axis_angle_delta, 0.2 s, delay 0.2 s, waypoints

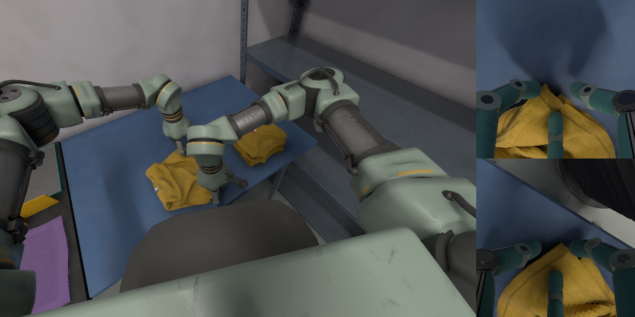R 349 5 29, 0 0 -100, -42 91 0, 36, tips 0 -26 147, 23 13 147, -22 13 147. L 554 100 28, 0 0 -100, 43 -90 0, 37, tips 0 26 146, 23 -13 146, -23 -13 146. Base. Head -12 54. Camera 98 -14 550, 57 -12 -82, -20 -98 0

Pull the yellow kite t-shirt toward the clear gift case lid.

right position: 0.0 0.0 -0.6; gripper: 3.6; thumb: 0.0 0.0 0.0; index: 0.0 0.0 0.0; middle: 0.0 0.0 0.0
left position: 0.0 -0.1 -0.6; rotation: -0.64 0.55 -0.53 0.6; gripper: 3.7; thumb: 0.0 0.0 0.0; index: 0.0 0.0 0.0; middle: 0.0 0.0 0.0
base: 0.0 0.0 0.0
head: -0.1 0.0
